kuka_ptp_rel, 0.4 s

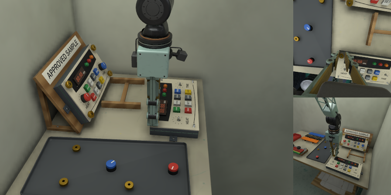R joints 3 40 108 1 32 -4, 768 -33 66, 0 1 -100, 1 -100 -1, 26. Torso joints 145. Base. Camera 707 672 604, 10 -83 -56, -99 -12 0

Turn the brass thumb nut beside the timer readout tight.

PTP_REL {A1 -0.36, A2 -0.75, A3 1.93, A4 -0.05, A5 -1.18, A6 0.41}
GRIP(25.8)
SET_base({forward 0.3, left -0.1, turn_left -0.07})
